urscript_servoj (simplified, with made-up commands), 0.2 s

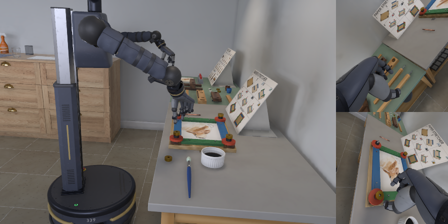R joints 37 96 -65 93 135 -43 -75, 398 -505 127, 0 0 -100, 70 72 -1, 28, tips 15 17 124, 15 76 126, 6 44 74, -10 40 66, -21 39 59. L joints 53 72 -53 111 80 -58 0, 513 302 224, 1 0 -100, -82 57 -1, 28, tips 15 -17 125, 15 -77 126, 6 -43 74, -10 -40 66, -21 -39 60. Torso joints 690. Base. Camera 120 -1543 501, 20 93 -31, 98 -20 4
right: servoj([0.6424, 1.6807, -1.1415, 1.6237, 2.3599, -0.7554, -1.3084])
right: rq_move(181)
right: set_thumb([0.015, 0.017, 0.124])
right: set_index([0.015, 0.076, 0.126])
right: set_middle([0.006, 0.044, 0.074])
right: set_ring([-0.010, 0.040, 0.066])
right: set_little([-0.021, 0.039, 0.059])
left: servoj([0.9314, 1.2597, -0.9174, 1.9405, 1.4045, -1.0198, 0.0028])
left: rq_move(180)
left: set_thumb([0.015, -0.017, 0.125])
left: set_index([0.015, -0.077, 0.126])
left: set_middle([0.006, -0.043, 0.074])
left: set_ring([-0.010, -0.040, 0.066])
left: set_little([-0.021, -0.039, 0.060])
set_torso([0.690])
set_base([0.000, 0.000, 0.0000])

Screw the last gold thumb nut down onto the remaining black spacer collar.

right: servoj([0.6393, 1.6160, -1.2070, 1.3626, 2.5133, -0.9914, -1.7378])
right: rq_move(182)
right: set_thumb([0.015, 0.017, 0.125])
right: set_index([0.016, 0.076, 0.126])
left: servoj([0.9321, 1.2586, -0.9176, 1.9404, 1.4031, -1.0212, 0.0037])
left: set_index([0.016, -0.077, 0.125])
left: set_little([-0.021, -0.040, 0.060])
set_base([0.000, 0.000, -0.0001])
